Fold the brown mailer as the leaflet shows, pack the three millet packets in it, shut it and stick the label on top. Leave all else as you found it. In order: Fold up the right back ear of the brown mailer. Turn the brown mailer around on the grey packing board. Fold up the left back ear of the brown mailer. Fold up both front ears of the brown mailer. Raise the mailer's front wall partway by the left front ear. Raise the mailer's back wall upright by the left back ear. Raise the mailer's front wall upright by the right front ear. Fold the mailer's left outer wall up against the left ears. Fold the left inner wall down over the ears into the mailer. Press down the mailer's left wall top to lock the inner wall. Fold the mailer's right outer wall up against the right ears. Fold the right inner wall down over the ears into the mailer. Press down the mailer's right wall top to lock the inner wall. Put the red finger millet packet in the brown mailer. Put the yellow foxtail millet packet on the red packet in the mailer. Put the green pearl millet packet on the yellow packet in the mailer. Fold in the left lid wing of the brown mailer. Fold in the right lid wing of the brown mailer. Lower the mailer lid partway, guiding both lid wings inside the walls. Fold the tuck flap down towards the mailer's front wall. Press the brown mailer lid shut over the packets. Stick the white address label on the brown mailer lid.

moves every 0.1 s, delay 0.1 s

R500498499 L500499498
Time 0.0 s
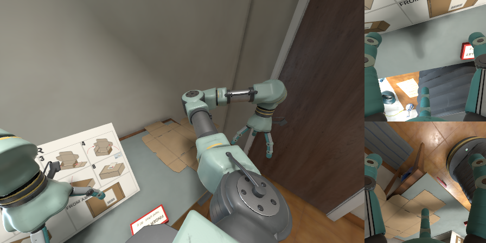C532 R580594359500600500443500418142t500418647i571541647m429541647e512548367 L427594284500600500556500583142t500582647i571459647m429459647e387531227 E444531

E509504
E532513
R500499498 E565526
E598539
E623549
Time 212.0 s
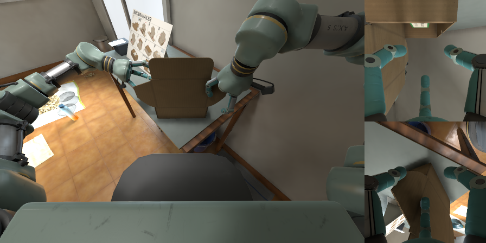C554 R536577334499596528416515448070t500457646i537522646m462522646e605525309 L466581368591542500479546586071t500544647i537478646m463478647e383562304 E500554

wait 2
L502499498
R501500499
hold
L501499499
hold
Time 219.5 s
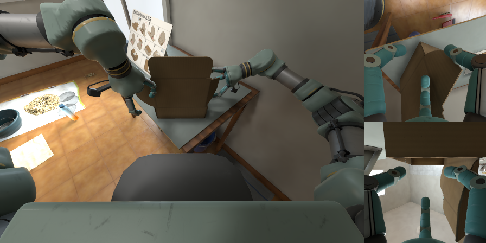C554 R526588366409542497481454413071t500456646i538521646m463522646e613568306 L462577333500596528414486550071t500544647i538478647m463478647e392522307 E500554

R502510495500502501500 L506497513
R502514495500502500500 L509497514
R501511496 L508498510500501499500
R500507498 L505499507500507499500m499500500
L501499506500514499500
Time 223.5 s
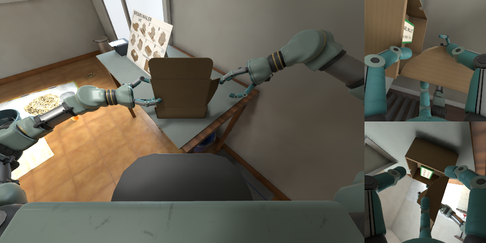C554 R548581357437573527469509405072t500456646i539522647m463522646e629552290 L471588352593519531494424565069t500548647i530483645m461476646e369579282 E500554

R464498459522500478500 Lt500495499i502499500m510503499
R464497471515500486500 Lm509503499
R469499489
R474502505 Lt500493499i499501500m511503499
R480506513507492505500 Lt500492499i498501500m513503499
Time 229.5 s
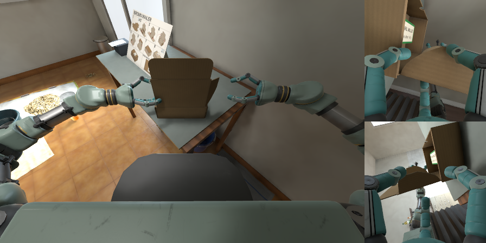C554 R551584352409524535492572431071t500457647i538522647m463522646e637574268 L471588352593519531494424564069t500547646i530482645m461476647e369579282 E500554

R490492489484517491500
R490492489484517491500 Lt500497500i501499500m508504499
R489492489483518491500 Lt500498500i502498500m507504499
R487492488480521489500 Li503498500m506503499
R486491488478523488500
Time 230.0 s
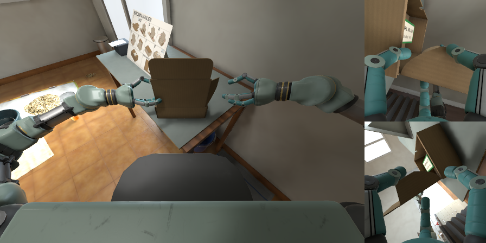C554 R547582347425546547483556419071t500457647i538522647m463522646e639561268 L471588352593519531494424565069t500547647i530482646m461476647e369579282 E500554

R485490488475526486500
R484489487473529484500 Li502498500m507503499
R482489486471532483500 Lt500497499i501498500m508503499
R481488484469533481500
R482489484470531482500 Li501499500
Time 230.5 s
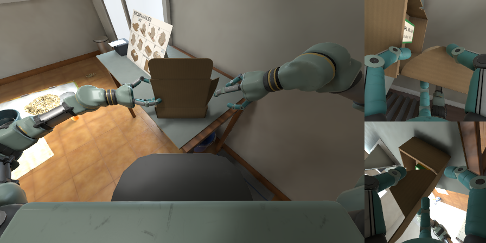C554 R541580342456577547459530414071t500457647i538522647m463522646e630553289 L471588352593519531494424564069t500547647i530482645m461476646e369579282 E500554

R485490486475526485500 Lt500496500i500499500m509504499
R488494494483518489500 Lm510504499
R489497507490510494500
R490500517499497498500
R494503520509479501500
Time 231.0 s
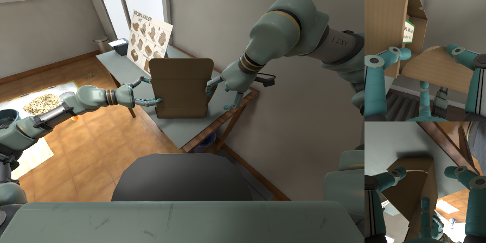C554 R536577338487595529435514425071t500457647i538522647m463522646e610538309 L472588352593519531494424565069t500547647i530482645m461476646e370579282 E500554

R498507518519465505500
R499511516530458509500m497499501 Lt500494499i502500501m508506499
R497513514536458514500e546552458
R495513512537462518500m496498501e545555451
R494512510534465520500
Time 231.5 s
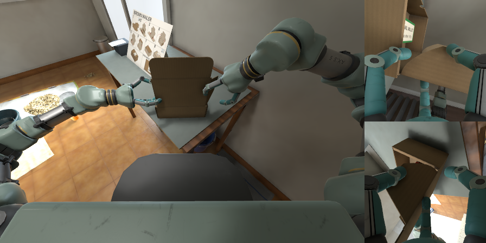C554 R532581347463582543471534410071t500457647i538522647m463523647e619549302 L471588352593519532494424565069t500547647i530483645m461476647e369579282 E500554

R494510508529470520500m498498500 Lt500495499i502499500m507505499
R494508507523476519500m500499500 Lm506505499
R494505506518480517500m501500500 Li502498501
R494504505516482516500 Lt500495500i502498501
R494504505515484516500 Li501499501m507506499
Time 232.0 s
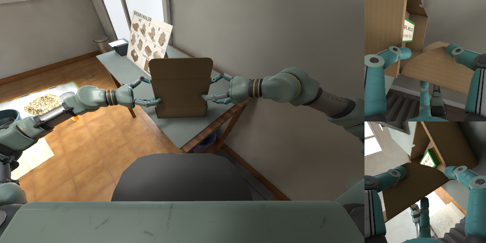C554 R529585351425548545495564423072t500456647i538522647m461521647e630567285 L471589352593519531494424564069t500547646i530483645m461476646e369579282 E500554

R495507506514485516500e492539494
R495508505512486516500e485552496 Li502498500m507505499
R496508503508490512500e485546497 Lm506505499
R498506500504494507500 Li503498500
hold
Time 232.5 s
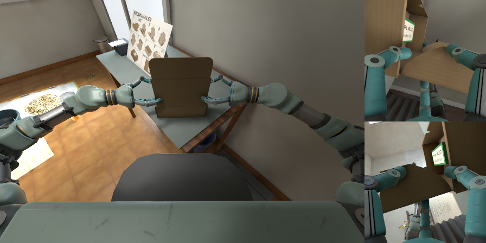C554 R526587353408522533494576435071t500456647i537522647m461521647e628582282 L471588352593519531494424564069t500547647i530483645m461476646e369579282 E500554

hold
Rt500501500i503502500
R497500499 Li501498500m507505499
hold
Ri504503501 Li501498501
R497498501498499500500i505503501 L500499500498499500500
R495496506494497500500t500501500i505504502 L499498501495497500500
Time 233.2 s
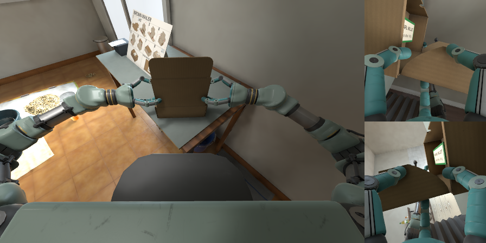C554 R527588353407519532493576436069t500456647i535520646m461521647e627585281 L471588352593519531494424564069t500547647i531483645m461476646e369579282 E500554

R494496510489496499500i506504502 L499498503490496500500
R494498511484497499500i506504501m501500499 L499497506485496500500i502497500m506505499
R495499511478498498500 L499497508478498499500t500497500i503496501m504506500
R496499511471499498500i506505501 L500497511472500499500t500499500i503495501m502507500
R497499512467499498500m502497500 L500497513467500498500i504494501m501507500
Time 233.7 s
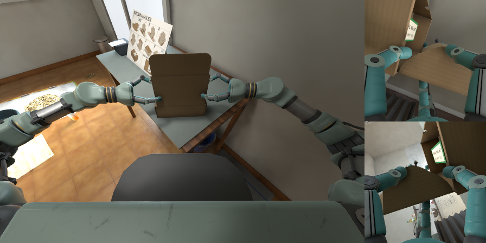C554 R526587357406524526496564424070t500457647i536519646m461524647e624582287 L471588354592525532491436576067t500545647i531484645m464474646e369575284 E500554

R497500513465500499500i507507501m502496500 L500498514465499498500i505494501m501506500
R498502513465501499500t500499500 L500499512469498498500t500501500i505495501m501505500
R498503511467503499500i507508501m502495500 L501500509477498499500
R498504510468505499500m502494500 L500500505486497499500i505496501
R498506509470505498500i508509501 L500497503491496499500t500501500
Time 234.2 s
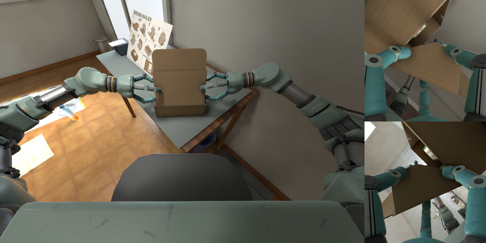C554 R525588362407534512496521402070t500457647i536519646m462525647e619576297 L470588359592534519489475596067t500545647i531482645m463476647e373569292 E500554

R498506508474505498500t500499500m502492499 L500495501494496499500m500503500
Ri509510501m501488499
R498503503i510508501m502486499 L500497500499499499500t500498500i503498501m501502500
Ri511507501m502484499 L501498499t500496499i499500500m504503499
R499502501498501499500i512507501m502483499 Lt500494499i497501500m505504499
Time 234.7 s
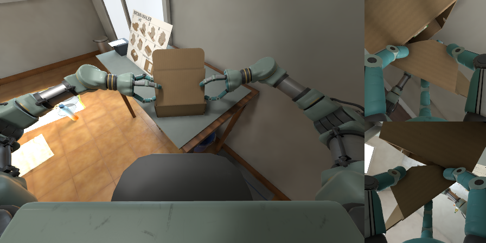C554 R525589364408538505491491401073t500456647i535523646m462530646e616574301 L470587360591535520485485598071t500547647i534480646m463478647e373568293 E500554

Rm502482499
R499502501i513506501m502482499 Li498501500
Ri514506501m504483499 L500498499t500495500i499501500m503502500
Rm504482498 Lt500496500i501500500m502502500
R498502501499502498500i515506501 L498500500498497500500
R497502501498503497500m503481498 L496503501496495500500t500497499i502499500m501501499
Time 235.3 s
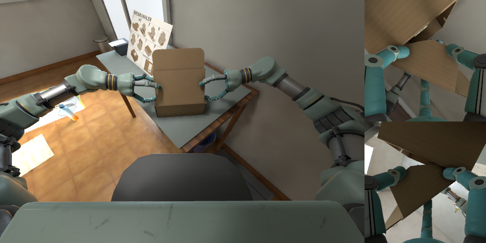C554 R525589364408538504491490401072t500456647i535522646m463528647e616573302 L471587360592535520485485598069t500547647i533481646m464479647e373568293 E500554

R497503502494503496500i515507501m503481498 L496504502494494499500
R497505504489502497500i515507501m502481498 L497503502493496499500m501501500
R497506505487501497500i515507501m500481498 L498500503493497499500t500496500i502499501m503503500
R498507505486501498500t500501500 L499497503492497499500i502499501
R498506504490502498500i516508501m499481498 L499496502491497498500t500499500i506497501m500501500
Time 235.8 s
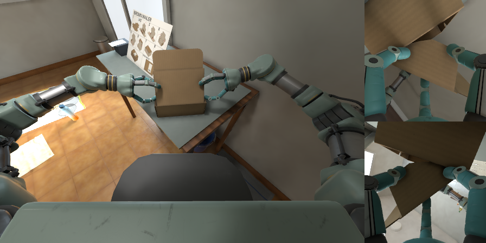C554 R525589365409541502490482402069t500456647i536521646m465524646e614572304 L469589361590537522479494598068t500548647i531481645m463478647e373568293 E500554

Rm498481498 L499496500490497497500t500506500i513493501m492497500
Rm498480498 L500497498489498497500t500510500i517490501m486493500
Ri517507501m497481498 L500498498488498497500t500509500i517489501m487493500
R499504501i517506500m499485498 L501500498487499496500t500506499i517489500
Rm498487498 L501501498487498496500i517490499
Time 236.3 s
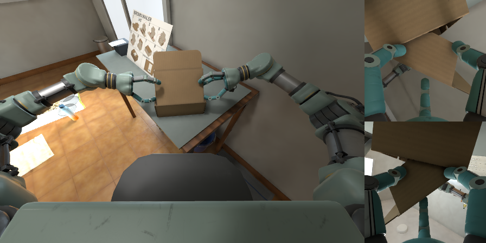C554 R525590366409542499489474404069t500456647i537523647m462516646e613571305 L469588362591537520475510596089t500558647i540477646m453473647e373566294 E500554

Ri517505500m499491498 L501502498487498496500i517491499
Ri517504500m499494498 L500502498487498497500i516492499
Ri517503500m500497499 L500503498487499497500t500499501i515493499
Rm500499499 L500503498487498496500t500498501i514495498
Ri517502500m501500500 L500503498487498496500i512497498
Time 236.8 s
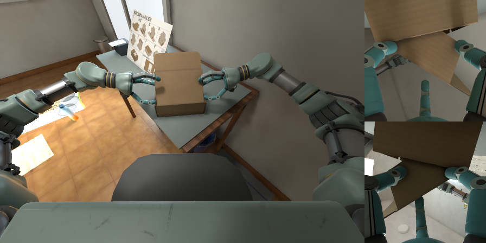C554 R525590366409542499489473404070t500456647i537524646m460509645e612571305 L469587362592535515474530592102t500560646i550468647m450471647e374566295 E500554

Rm501502500 L500503499487499496500t500499500i510499498
Ri517501501m501503501 L501504500490505495500i507500499
Ri517500501m500503501 L503505500494511493500t500497500i499503501m503502500
Rm501504501 L504505501498516491500t500494500i490506502m507505500
Ri517499501m501504501 L505504502500517490500t500492500i488508501m510506500
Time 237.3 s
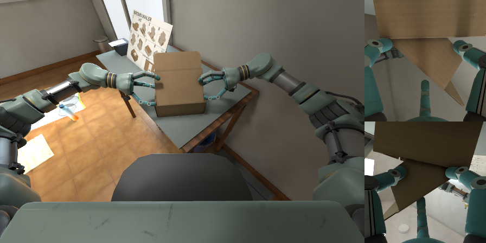C554 R525590366409542499489473404071t500456647i538525646m460513646e613571305 L469588361594532508477546586106t500558647i557466646m450471647e377568297 E500554

Rm501504500 L505504501501513492500t500495500i492506501m505503500
Ri516498500m502503500 L503504500502507496500t500495500i495504500m504502500
Ri516497500m503503500 L502503498t500496500i497503500m503501500
Rm504503500 Li499503500m502501500
Ri516497500m504503500 Lt500496500i499503500m502502500
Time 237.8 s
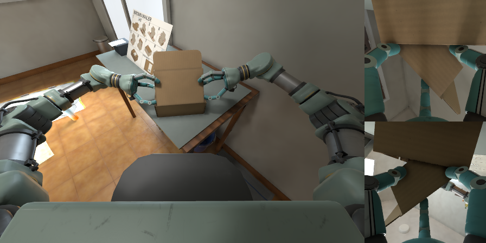C554 R525590366409541499489472405073t500456647i538524647m460521647e613571305 L470590361597522490498547588086t500552647i545471647m458476647e384573303 E500554

Ri516497500 Li501503500m501502500
Rm501500500 L501501500500500500500t500497500i502502500m500501500
Ri516496500m499498500 Lt500498500
hold
Li503502500m500501500
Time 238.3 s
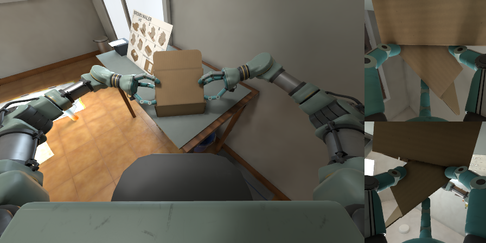C554 R525590366409542499488472405072t500456647i538523646m463523647e613571306 L470590362597522490499547588085t500551647i544471647m458475647e384573303 E500554

Ri516495501 L500498500500497501500i503501500
L499493500500493502500t500499500
L498490500499492503500m499501500
L498491500500494502500
Ri516495500m500498500
Ri516495500m500497500
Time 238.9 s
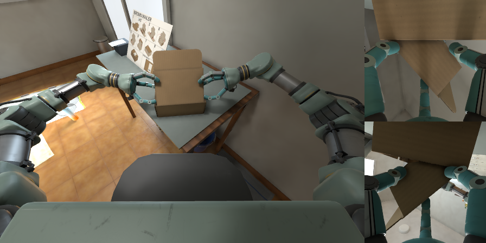C554 R525590366409542499489472405072t500456647i538522647m462524647e613571306 L470588362597524497491547588088t500552647i547472647m458474647e381571301 E500554

Rm500496500 L500499500500501499500
L501502501500504498500
L502505501500506497500
Rm500496500 L502507500
Rm500496500 L501507499501502499500
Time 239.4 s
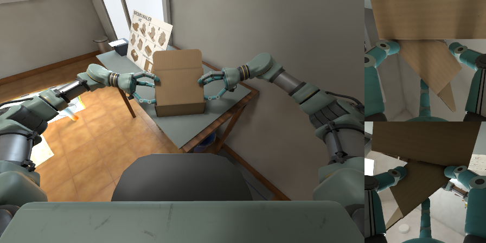C554 R525590366409541499489472405072t500456647i538522647m462523647e613571306 L470589362597523494494547588088t500551647i547472647m457474647e383572302 E500554

Lt500504500m497499500
Ri516495499 Lt500508500i505499500m493496500
Li507499500m492496500
L501502500500500500500i509499500m495497500
Ri516495500 Li510499500m499500500
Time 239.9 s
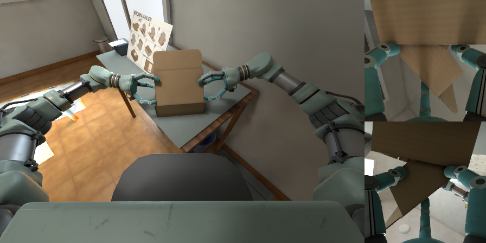C554 R525590366409542499489472405071t500456647i538522646m462522647e613571306 L470590362597522492496547588096t500557647i545471647m450471647e383573303 E500554

Li511499500
R501503500 Li512499500
R509494500502500498500m500497499 Li512499499
R519481500504499497500 Li513500499
R524463499515497490500i514496500 L501502498i514500499
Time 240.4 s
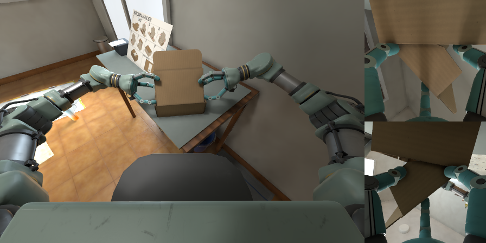C554 R525589366409542499489472405072t500456647i540521646m462521647e613571305 L470590362597521492497547588099t500558647i546470647m449470647e384573303 E500554

R523446496527494483500i496502500m501500500 Li515500499
R515440493537491477500i488503500m500502501 Li515501498
R508443492541489474500i487503500 Li516501498
R501449493543489472500i492503500m500502500
R496455495543489472500i496502500 Li517500498
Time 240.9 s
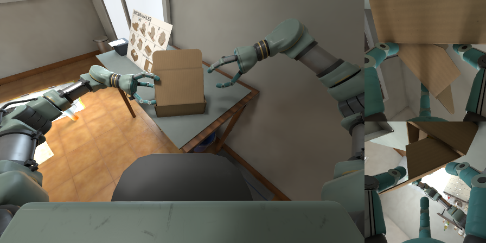C554 R533571365421561510496512401073t500456647i542520647m462521647e618553303 L470590362597521492497547588099t500558647i547471647m449470647e383573302 E500554

R490464497543489472500 Lm501502500
R483474500543489473500 Li518500498
R472492505543489473500 Li518500497m501502499
R461510510542489473500 Li519500497
R458520512536491477500
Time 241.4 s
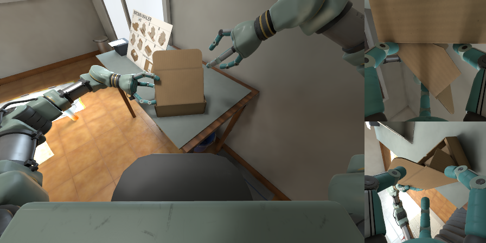C554 R529558366446572544528565429071t500456647i538522647m462522646e617537303 L470590362597521492497547588099t500558647i548471647m450470647e384573302 E500554

R463520511528493483500 Li519499497
R477513506517496491500 Li520499497
R489506502508498496500 Lm499502500
Li521500497
hold
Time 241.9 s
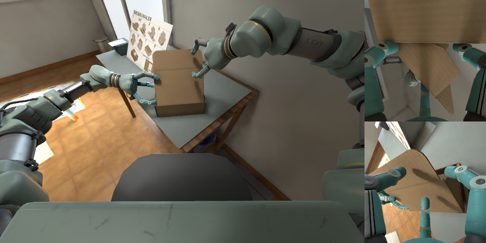C554 R516564370457563565550576460071t500456647i538522647m462522646e608536310 L470590362597521492497547588099t500558647i548471646m450470646e384573302 E500554

Lm499502501
Li522499497
R500502504497500499500
R498508514490502496500 Li522499497
R497512523482503494500 Li522499497
R496513525477504493500 Li522499497
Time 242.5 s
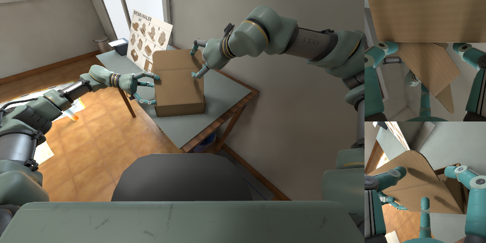C554 R516566372458566562551574457071t500456647i538522647m462522646e606536312 L470589362597521492497547588100t500558647i549471647m449471647e383573302 E500554

R497512521472503492500 Li522499497m500499500
R498510516468503491500
R499509512464502492500 Li523499496
R499509508464501493500
R499510506466501494500 Lt500496500i525500496
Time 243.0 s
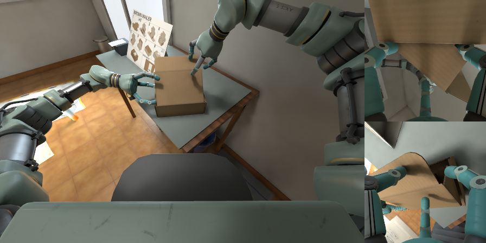C554 R515572380469590531556543430071t500457646i538522647m462522646e589529320 L470590362597521492497548588102t500562647i548470647m449471647e384573302 E500554

R500512502468501495500 Lt500495500
R500515498470501496500 Lt500495500
R501515495475500497500 Lt500495500i525500495
R500511495485500498500 Lt500494500i526500495
R500505495493500499500
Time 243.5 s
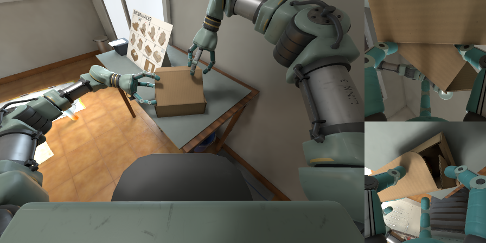C554 R515577380475596487557504418072t500456646i538522647m462522646e564528326 L470590362598521492497549587101t500561646i549470647m449471647e384573302 E500554

Li526501495
Rt500500501
hold
R502504497 Li525502495
R502509491
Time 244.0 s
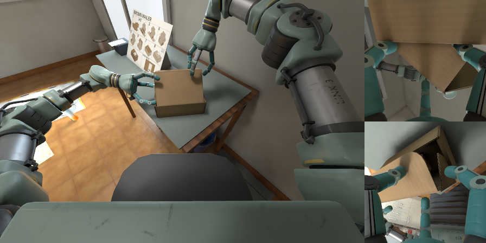C554 R515577379475595481557499418071t500457647i538522647m462522646e560528327 L470590362598521492497549587101t500559646i550469647m449471647e384573302 E500554

R503515483501499499500 Lt500496501
R503518478506499499500
R504518476513499499500 Li525503494
R503514478516500499500t500501500 Li525504495
R501509484 Lt500498500i524505495
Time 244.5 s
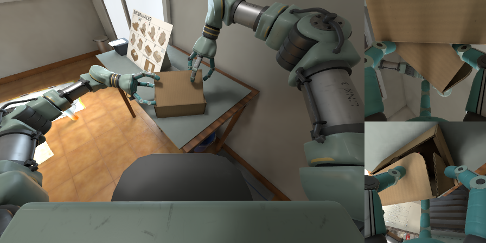C554 R516582374476596487558504419072t500455647i538522647m462522646e572530325 L470589362598521492497549587101t500557647i552469646m449471647e384573302 E500554

R500504491505500500500t500503499
Lt500499499i523505495
Rt500504499
Lt500500499i522506496
Rt500504500 Lt500501500
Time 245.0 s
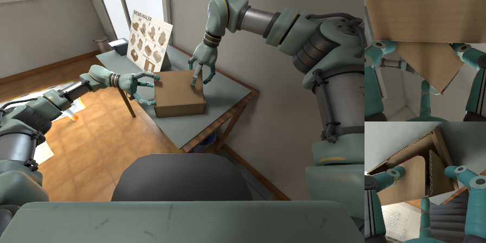C554 R516584371476597497558512419072t500455646i538522647m462522646e580531323 L470589362598521492497549587101t500556646i552469646m449471647e384573302 E500554

L498505495503496504500i521507496
Rm500499501 L496504490504489507500t500501501
Rt500504500 L495504488504484510500t500501500i521507496
L495504490502483510500e475485476
R501506498499500498500 L496504493501487508500t500499500
R500513499497500496500 L498505496
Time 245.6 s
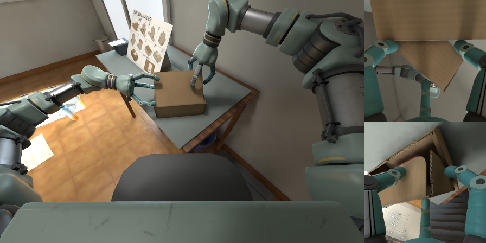C554 R516584371475597497558512419072t500456647i538522647m462522647e580531323 L469589360595529507480546586101t500560646i550472646m449471647e376569295 E500554

R500518502495500493500
R499519505493500491500m501499500 Li522502497
R499517508493500490500
R498514510494499489500t500505499m504498500 L500506498502500501500i522501497
R499510508496499491500m506496500
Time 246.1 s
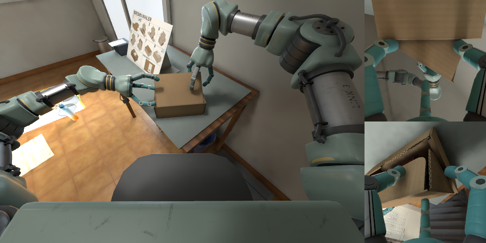C554 R515589373483598488558500419075t500455647i538522647m458524647e571532326 L468589360594532512473546584100t500559647i551473647m449471647e374567294 E500554

Rm508494500 Li522500496
R501504502t500505499m509492499
Rm510490499 Li522500496
Rm511489499
Rm513487499 Li522499496
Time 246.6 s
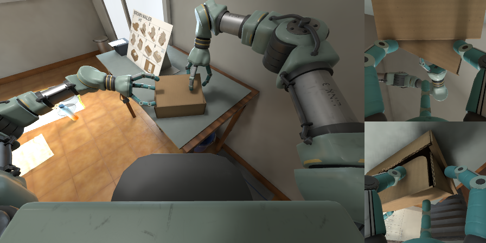C554 R515590375490598483559492420077t500457647i538522647m457528647e562532328 L468589360594532513473546585100t500559647i551473647m449471647e374567294 E500554

R502504500504500499500m514486498
R502506499508500499500m515485498 L501506497
R502507500512500499500m515484498 L501506496501499501500i522499496
R501508505512499497500m516484497 Li522498496
R500506511511499493500m516484497
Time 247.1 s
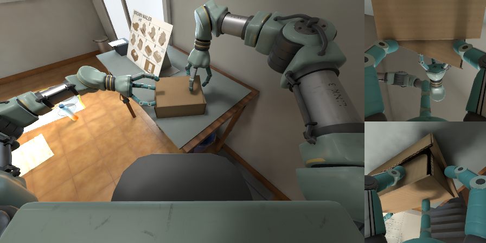C554 R515591375490599490559497419076t500455647i538522647m458526647e566532327 L468589360594532514472546584100t500559647i550472647m449471647e374567293 E500554

R498501516513500489500m517484497
R497497518517501487500t500507499m518484497 Li522497496
R499497514522501491500t500503500
R500501509524501496500t500498501m505496500
R502505505523500501500t500496501m499500501
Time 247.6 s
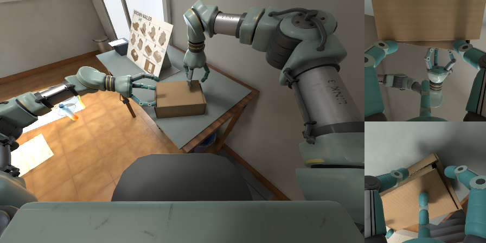C554 R514591381504599511559506420058t500461646i538522647m474511644e563529326 L468589360594532514472546584100t500559647i550471647m449471647e374567293 E500554

R501507503519500502500t500496500m495503502
R500505501512500502500m493505502 Li523497495
Rt500499500m492507502
Rm491508502
Rm489508502
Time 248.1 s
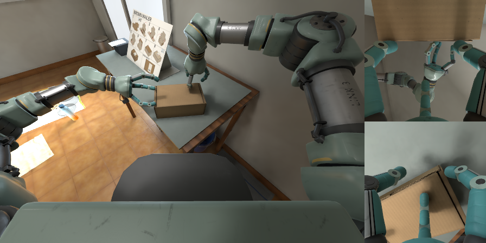C554 R514593383502595531559524423063t500457647i538522647m472514645e571529325 L468589360594532514472546584101t500559647i550471646m449471647e374567293 E500554

Rm488509502
Rm489508502 Li523497496
Rm490507502
Rm492506501
Rt500502500i498499500m497503501 L501504497t500498500i516499498m501500500
